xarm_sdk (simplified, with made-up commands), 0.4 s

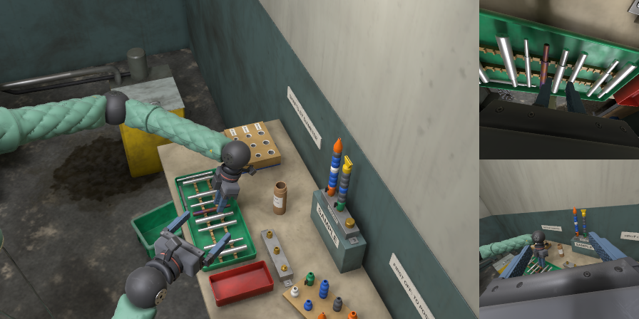R 769 -46 421, 57 82 -7, 82 -57 2, 110. L 779 310 81, -29 -16 -94, 29 -95 7, 27. Base. Camera 861 -854 1459, -1 71 -71, 100 -1 -2
right.set_servo_cartesian([768.9, -45.7, 421.4, 166.2, -85.7, 68.7])
right.set_gripper_position(850)
left.set_servo_cartesian([778.7, 310.2, 81.5, 175.6, 19.1, 15.4])
left.set_gripper_position(211)
base.move(0.0, 0.0, 0.0)

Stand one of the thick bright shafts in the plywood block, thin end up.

right.set_servo_cartesian([767.3, -45.4, 422.5, 166.5, -85.6, 68.5])
left.set_servo_cartesian([778.1, 309.2, 75.8, 175.7, 19.2, 15.6])
